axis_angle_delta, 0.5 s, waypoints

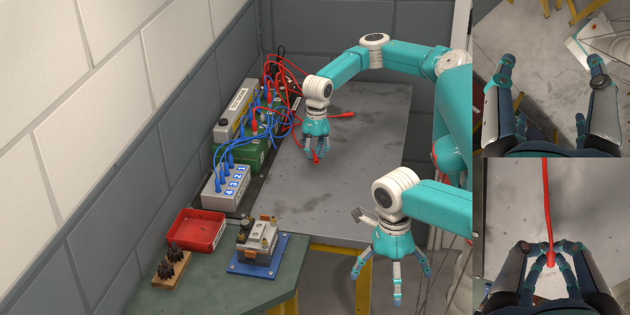R 440 -295 857, 7 11 -99, -83 55 0, 13, tips 0 -12 122, 11 0 122, 0 15 122, -17 0 122. L 328 346 984, -1 -1 -100, -1 -100 1, 126, tips 0 73 123, 73 0 123, 0 -73 123, -73 0 123. Base. Camera 528 1243 1881, 8 -83 -55, -100 -4 -9

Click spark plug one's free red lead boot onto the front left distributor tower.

right position: 0.3 -10.8 5.7; rotation: -0.52 -0.70 0.49 28.3; gripper: 0.0; thumb: 0.0 1.3 -0.7; index: -1.9 0.0 -1.2; middle: 0.0 -2.1 -1.2; ring: 2.1 0.0 -1.1
left position: 0.0 0.0 0.0
